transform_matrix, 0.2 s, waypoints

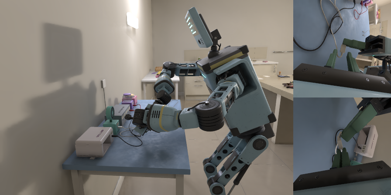R 515 208 80, 51 49 -70, 50 49 71, 3. L 497 259 91, -1 -81 -58, -50 -49 71, 31. Base. Camera 352 1270 519, 13 -96 -24, -99 -13 -4
right matrix: -0.697 0.502 0.513 0.515 0.717 0.493 0.492 0.208 -0.006 0.711 -0.704 0.080; gripper: 0.003
left matrix: 0.863 -0.504 -0.014 0.497 -0.302 -0.495 -0.815 0.259 0.404 0.708 -0.579 0.091; gripper: 0.031
base: 0.000 0.000 0.000

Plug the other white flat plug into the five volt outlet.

right matrix: -0.696 0.502 0.513 0.515 0.718 0.492 0.492 0.208 -0.005 0.711 -0.703 0.081; gripper: 0.000
left matrix: 0.861 -0.509 -0.015 0.498 -0.308 -0.497 -0.811 0.243 0.406 0.703 -0.584 0.082; gripper: 0.030
